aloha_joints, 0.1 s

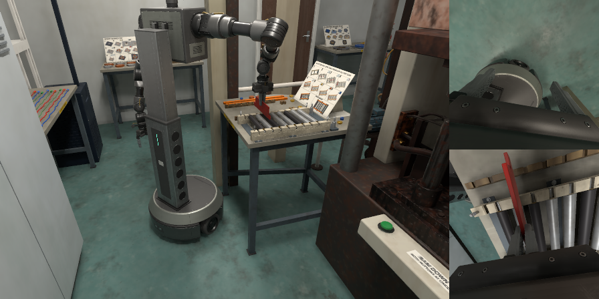R joints 68 93 -106 130 -59 -23 -113, 226 -497 995, 0 0 -100, 81 -58 0, 6. L joints 1 29 -122 45 15 -18 -146, -20 385 562, 0 0 -100, 98 17 0, 110. Torso joints 924. Base. Camera -1109 -1338 1549, 67 57 -48, 64 -77 -2
[0.024, 0.511, -2.135, 0.787, 0.257, -0.318, -2.547, 1.00, 1.192, 1.617, -1.846, 2.274, -1.027, -0.393, -1.979, 0.05, 0.924, 0.000, 0.000, 0.000]

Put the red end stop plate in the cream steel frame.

[0.024, 0.512, -2.135, 0.787, 0.258, -0.317, -2.547, 1.00, 1.162, 1.755, -1.933, 2.353, -0.925, -0.450, -2.092, 0.00, 0.924, 0.000, 0.000, 0.000]
